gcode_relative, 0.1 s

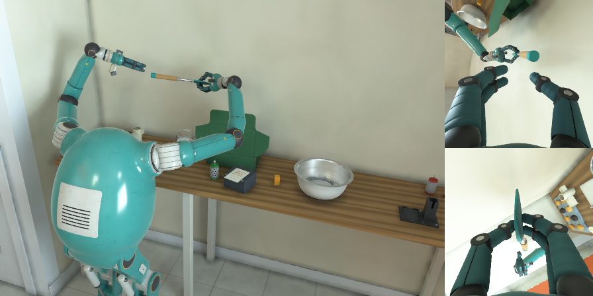R 658 -142 420, 41 89 -21, -46 1 -89, 4, tips 0 -10 145, 12 11 146, -12 11 146. L 496 107 508, 52 -76 -38, 77 61 -18, 36, tips 0 27 146, 12 -26 147, -12 -26 147. Base. Camera -1167 -846 1027, 85 27 -45, 32 -95 3

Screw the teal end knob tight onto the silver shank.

T1 G91 G1 X0.4 Y-10.0 Z-1.2 A3.4 B1.6 C0.4 S0.0
T2 G91 G1 X1.9 Y-7.0 Z10.2 A-2.6 B4.6 C1.6 S36.3
